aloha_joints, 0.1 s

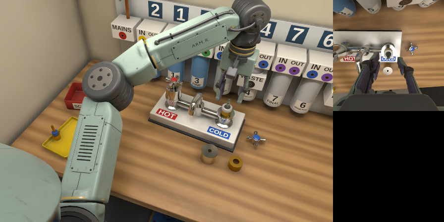R joints -21 111 75 72 -106 -110 -51, 759 -179 164, 0 0 -100, -10 -99 0, 46. Torso joints 584. Camera 154 -194 689, 65 23 -72, 34 -94 1
[-0.360, 1.932, 1.310, 1.262, -1.857, -1.917, -0.898, 0.39, 0.584]

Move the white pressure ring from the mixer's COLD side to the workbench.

[-0.381, 1.888, 1.321, 1.326, -1.828, -1.879, -0.922, 0.39, 0.585]
